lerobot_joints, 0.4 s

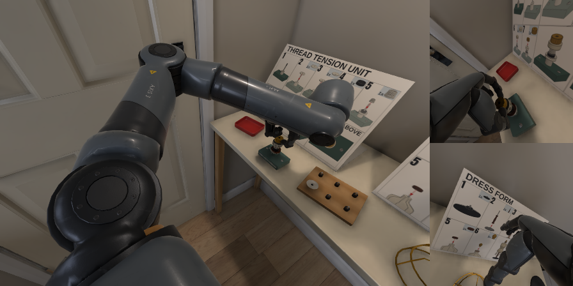R joints 95 67 -66 94 -109 95 -107, 593 -163 226, 0 0 -100, 88 -48 0, 96, tips 17 -13 122, 29 106 123, 6 107 125, -18 107 121. L joints 84 71 -83 118 75 -109 144, 545 259 81, 0 0 -100, -15 -99 0, 11, tips 18 -27 108, 26 -65 109, 6 -45 64, -14 -43 56. Torso joints 469. Camera 107 61 470, 49 55 -67, 75 -66 0
{"right_j1.pos": 95.0, "right_j2.pos": 66.9, "right_j3.pos": -66.0, "right_j4.pos": 94.1, "right_j5.pos": -108.5, "right_j6.pos": 95.3, "right_j7.pos": -106.7, "right_grip.pos": 100, "right_thumb_x.pos": 16.8, "right_thumb_y.pos": -12.7, "right_thumb_z.pos": 121.9, "right_index_x.pos": 29.1, "right_index_y.pos": 106.0, "right_index_z.pos": 123.5, "right_middle_x.pos": 5.6, "right_middle_y.pos": 107.0, "right_middle_z.pos": 124.6, "right_ring_x.pos": -18.0, "right_ring_y.pos": 106.8, "right_ring_z.pos": 121.1, "left_j1.pos": 84.5, "left_j2.pos": 70.6, "left_j3.pos": -82.7, "left_j4.pos": 118.4, "left_j5.pos": 74.9, "left_j6.pos": -109.1, "left_j7.pos": 144.3, "left_grip.pos": 12, "left_thumb_x.pos": 18.0, "left_thumb_y.pos": -27.2, "left_thumb_z.pos": 107.7, "left_index_x.pos": 25.6, "left_index_y.pos": -64.6, "left_index_z.pos": 108.9, "left_middle_x.pos": 5.6, "left_middle_y.pos": -44.9, "left_middle_z.pos": 63.5, "left_ring_x.pos": -13.5, "left_ring_y.pos": -42.6, "left_ring_z.pos": 56.2, "t1.pos": 469.1}

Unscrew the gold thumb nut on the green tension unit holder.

{"right_j1.pos": 95.0, "right_j2.pos": 66.9, "right_j3.pos": -66.0, "right_j4.pos": 94.1, "right_j5.pos": -108.5, "right_j6.pos": 95.3, "right_j7.pos": -106.7, "right_grip.pos": 100, "right_thumb_x.pos": 16.8, "right_thumb_y.pos": -12.7, "right_thumb_z.pos": 121.9, "right_index_x.pos": 29.1, "right_index_y.pos": 105.9, "right_index_z.pos": 123.5, "right_middle_x.pos": 5.6, "right_middle_y.pos": 107.0, "right_middle_z.pos": 124.6, "right_ring_x.pos": -18.0, "right_ring_y.pos": 106.8, "right_ring_z.pos": 121.1, "left_j1.pos": 84.4, "left_j2.pos": 70.2, "left_j3.pos": -82.5, "left_j4.pos": 117.9, "left_j5.pos": 75.6, "left_j6.pos": -109.8, "left_j7.pos": 145.5, "left_grip.pos": 17, "left_thumb_x.pos": 17.7, "left_thumb_y.pos": -23.9, "left_thumb_z.pos": 106.8, "left_index_x.pos": 25.8, "left_index_y.pos": -68.5, "left_index_z.pos": 108.8, "left_middle_x.pos": 5.6, "left_middle_y.pos": -45.0, "left_middle_z.pos": 63.6, "left_ring_x.pos": -13.6, "left_ring_y.pos": -42.3, "left_ring_z.pos": 56.1, "t1.pos": 469.1}
